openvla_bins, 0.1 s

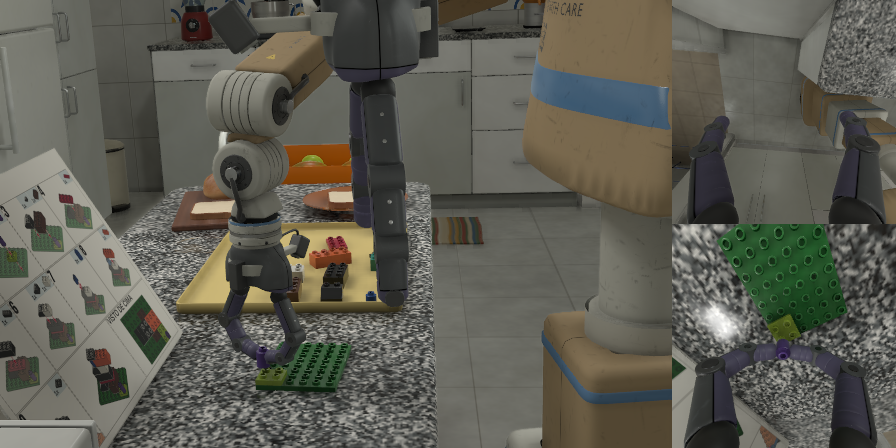R -85 163 1099, 4 96 26, 77 13 -62, 10, tips 0 -15 129, 0 12 130. L 24 8 541, 4 96 26, -6 -26 96, 126, tips 0 75 146, 0 -74 147. Base. Camera 473, -4 -96 -26

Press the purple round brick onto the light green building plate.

128 128 128 128 128 128 0 128 128 128 128 128 128 128 128 128 128 128 128 255 128 128 128 128 128 128 128 128 128
